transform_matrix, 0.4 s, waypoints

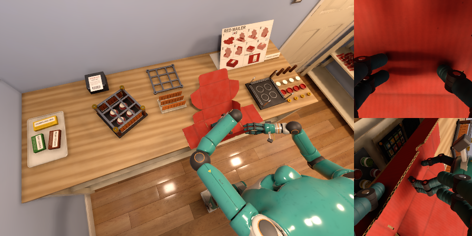R 413 -80 89, 38 77 -51, 22 46 86, 64, tips 0 -44 146, 12 37 147, -12 37 147. L 518 41 21, 18 -3 -98, 4 100 -2, 60, tips 0 39 145, 12 -39 146, -12 -38 147. Base. Camera 274 500 974, 35 -21 -91, -34 -94 8
right matrix: -0.896 0.223 0.383 0.413 0.444 0.459 0.770 -0.080 -0.004 0.860 -0.510 0.089; gripper: 0.064; thumb: 0.000 -0.044 0.146; index: 0.012 0.037 0.147; middle: -0.012 0.037 0.147
left matrix: -0.982 0.035 0.183 0.518 0.030 0.999 -0.030 0.041 -0.184 -0.024 -0.983 0.021; gripper: 0.060; thumb: 0.000 0.039 0.145; index: 0.012 -0.039 0.146; middle: -0.012 -0.038 0.147
base: 0.000 0.000 0.000

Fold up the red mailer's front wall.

right matrix: -0.906 0.211 0.366 0.438 0.423 0.472 0.774 -0.081 -0.009 0.856 -0.517 0.092; gripper: 0.055; thumb: 0.000 -0.035 0.146; index: 0.012 0.038 0.147; middle: -0.012 0.038 0.147
left matrix: -0.982 0.034 0.184 0.516 0.034 0.999 -0.005 0.041 -0.184 0.002 -0.983 0.010; gripper: 0.064; thumb: 0.000 0.038 0.145; index: 0.012 -0.048 0.148
